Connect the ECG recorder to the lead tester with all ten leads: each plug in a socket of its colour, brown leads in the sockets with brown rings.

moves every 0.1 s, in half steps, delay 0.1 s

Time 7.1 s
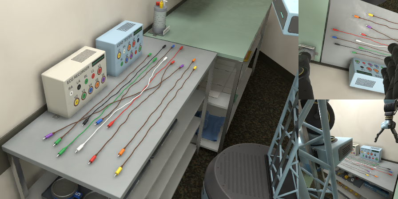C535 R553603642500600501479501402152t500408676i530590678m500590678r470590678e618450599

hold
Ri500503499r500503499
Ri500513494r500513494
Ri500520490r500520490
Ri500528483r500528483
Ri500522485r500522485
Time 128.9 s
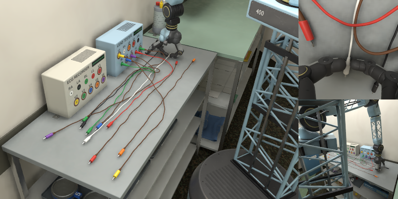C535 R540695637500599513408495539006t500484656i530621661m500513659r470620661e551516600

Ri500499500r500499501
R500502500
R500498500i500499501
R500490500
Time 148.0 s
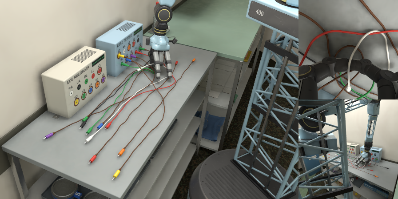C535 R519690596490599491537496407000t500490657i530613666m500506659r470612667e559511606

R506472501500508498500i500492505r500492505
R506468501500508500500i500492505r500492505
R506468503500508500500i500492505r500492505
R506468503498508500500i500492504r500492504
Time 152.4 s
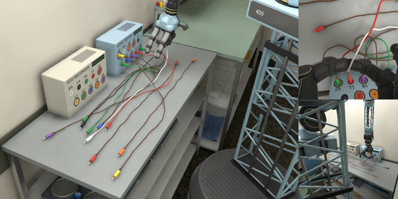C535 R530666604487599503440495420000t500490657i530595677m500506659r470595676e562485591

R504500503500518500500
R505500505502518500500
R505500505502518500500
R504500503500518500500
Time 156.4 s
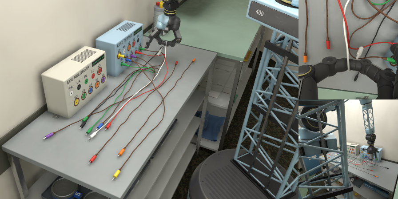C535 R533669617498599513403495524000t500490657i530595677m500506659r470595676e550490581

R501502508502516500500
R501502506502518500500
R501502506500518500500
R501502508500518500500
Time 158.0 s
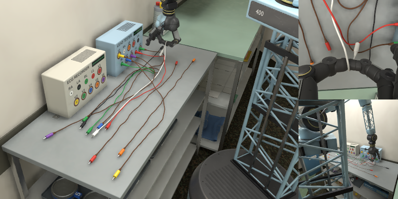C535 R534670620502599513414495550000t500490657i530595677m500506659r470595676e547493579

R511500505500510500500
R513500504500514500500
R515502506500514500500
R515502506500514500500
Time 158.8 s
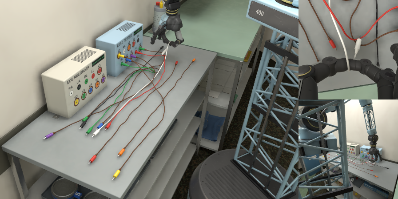C535 R539671622504599513423495564000t500490657i530595677m500506659r470595676e547493580

R515502506500514500500e496504499
R515500506502514500500
R515502506502514500500
R515500504500514500500
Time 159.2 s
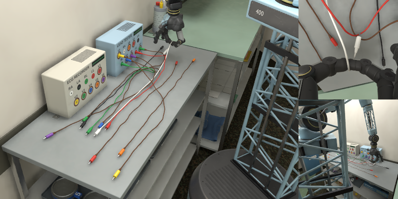C535 R542671624505599513430495572000t500490657i530595677m500506659r470595676e546494580

R515502506500516500500
R515500506500516500500
R515502504500514500500
R515500504500514500500
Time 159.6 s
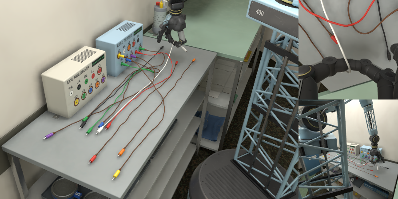C535 R545672625507599512439495579000t500490657i530595677m500506659r470595676e547494580

R517502506500514500500
R515502506500514500500
R513512506500512500500
R508520503500510500500
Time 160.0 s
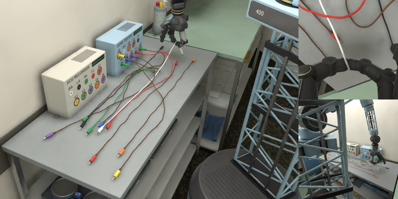C535 R548672626508599511446495584000t500490657i530595677m500506659r470595676e547495581

R496524501500508500500
R479522497500508500500
R467518492500508500500
R461512491500508500500
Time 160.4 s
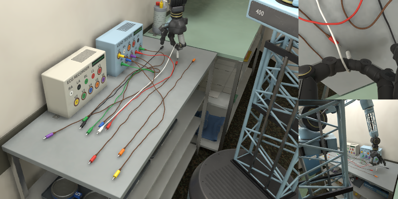C535 R545677626508599510453495588000t500490657i530595677m500506659r470595676e543500581

R461510491500508500500
R463512491500508500500
R463516491500508500500
R464520488500508500500
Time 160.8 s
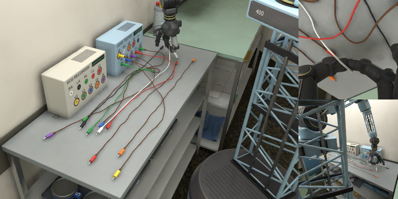C535 R537680624509599510458495591000t500490657i530595677m500506659r470595676e537505575

R468522490502508500500
R468522488502508500500
R470522490500506500500
R472520489500506500500
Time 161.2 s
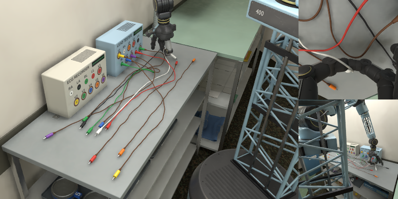C535 R531684622510599509463495593000t500490657i530595677m500506659r470595676e532511570

R481516492
R485510494500504502500
R492504497
hold
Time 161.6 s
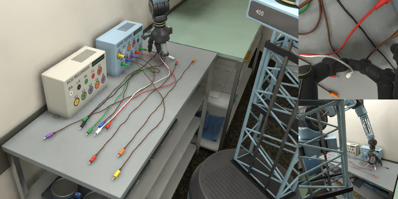C535 R527687620510599509465495594000t500490657i530595677m500506659r470595676e530514568

hold
hold
hold
hold
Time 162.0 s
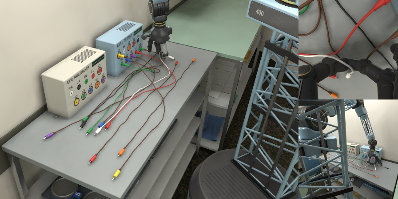C535 R527687620510599509465495594000t500490657i530595677m500506659r470595676e530514568

hold
R502504498t500519486i500501499m500468474r500501500
R502510498t500508493i500510495m500483486r500510495
R503512496t500489500i500517491m500509498r500520489
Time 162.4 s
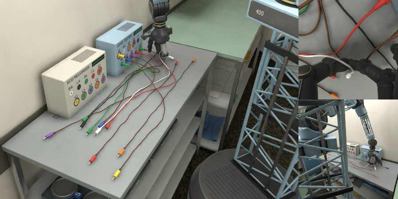C535 R528687620510599509465495594000t500490657i530595676m500506659r470596676e530514568

R501512494t500478501i500522487m500525501r500522486
R503510492t500479502i500518488m500525502r500519487
R503506492i500512490r500512490
R503502494i500507494
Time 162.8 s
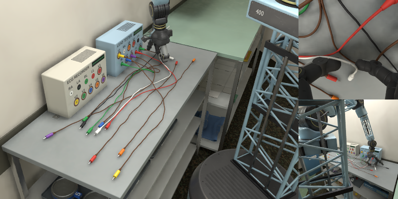C535 R528690619510599509465495594032t500472658i530619662m500527660r470620661e530515569

R503500494t500493503i500505496m500498500
R503500494t500499503i500503497m500489497r500497502
R503500494t500506500i500498502m500481492r500493506
R501500494t500512495i500492506m500479490r500492506
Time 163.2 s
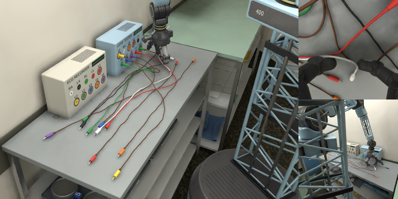C535 R528690618509599509465495594030t500467660i530622659m500521657r470621660e530515569

R501500496t500511494m500486496r500492506
Rt500505497i500492506m500496502r500492506
Ri500492505m500502505r500492505
Rt500501501i500492505m500502504r500492505
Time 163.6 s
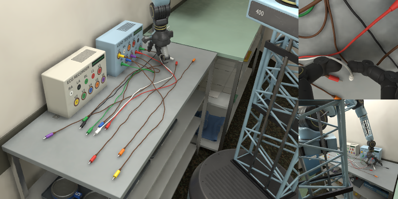C535 R529690617509599509465495594010t500476655i530612667m500509655r470611667e530515569

Ri500492505m500501503r500492505
Rt500502501i500492505m500500502r500494504
Ri500496502m500499502r500497502
Ri500502499r500503499
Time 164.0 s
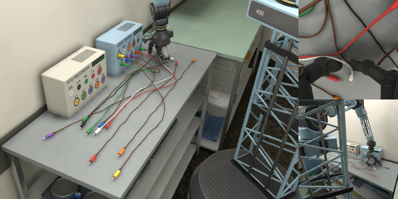C535 R529690617510599509465495594009t500478656i530603672m500510658r470603672e530515569

Rt500501501i500507496r500507496
Rt500501501i500509495r500508495
R502500500i500508494r500508495
R504502499t500501500i500507495r500507495
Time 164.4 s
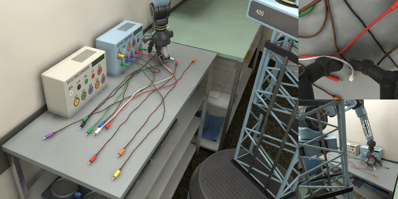C535 R529690617510599509465495594008t500479657i530612667m500510659r470612667e530515569

R506504497t500501500i500506496r500505496
R508504497i500505496m500499501r500504497
R508504499i500503498r500504497
R508504499t500501500i500502498
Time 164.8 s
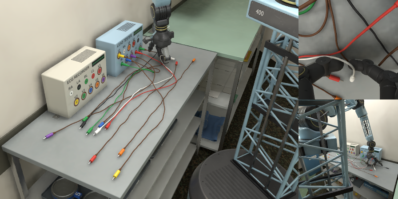C535 R530691617510599509465495594007t500479657i530618663m500509660r470619662e531515570

R506502499m500499500
R506500499t500501500i500502498r500501499
Rt500501500
Rm500499500r500501499
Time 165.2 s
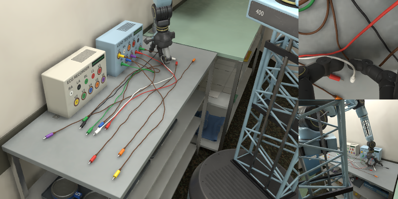C535 R531691617510599509465495594005t500480657i530617663m500508660r470620661e531515571

Rt500501500
hold
Rt500501500i500505496
Rt500499500m500503500r500501499
Rt500493501i500505496m500512501r500503498
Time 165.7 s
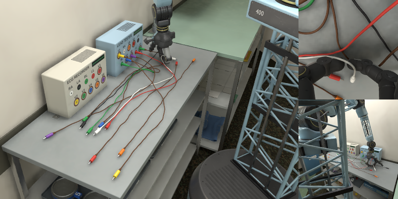C535 R531691617510599509465495594004t500481657i530621661m500508660r470620660e531515571

Rt500488501i500504496m500520500r500504497
Rt500488501m500519500r500503497
Rm500512500
Rr500501499
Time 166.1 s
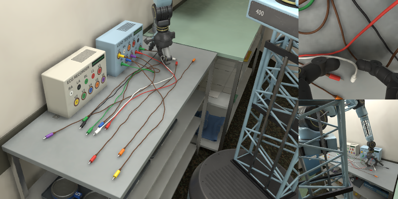C535 R531691617510599509465495594033t500471658i530624658m500527660r470623658e531515571

Rt500495502m500494498r500502498
Rt500503500i500495505m500483493r500501499
Rt500515492i500493506m500469485r500496503
Ri500493506m500475488r500493505
